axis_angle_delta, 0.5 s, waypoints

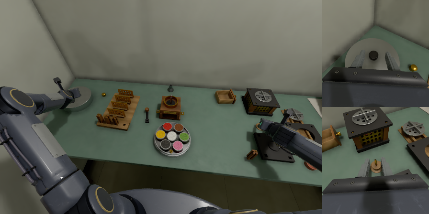R 567 -487 69, 77 -23 -60, -29 -96 0, 30. L 628 615 98, 74 42 -53, 50 -87 0, 54. Base. Head 7 49. Camera 50 9 720, 64 8 -76, 12 -99 0

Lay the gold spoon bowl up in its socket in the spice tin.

right position: 1.0 -0.4 -1.3; rotation: -0.39 -0.85 -0.35 0.1; gripper: 0.0
left position: 0.0 0.0 0.0
base: 0.0 0.0 0.0
